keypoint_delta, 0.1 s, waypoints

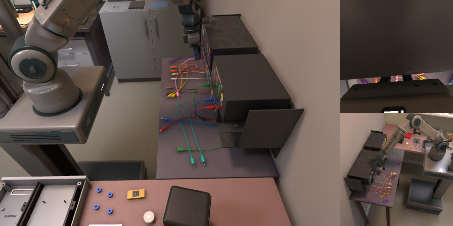R 102 487 862, 18 98 0, -2 1 -100, 25. Base. Camera 1427, -3 70 71, 100 4 0

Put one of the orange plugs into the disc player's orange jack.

R457491511505499498486502500 B500500500
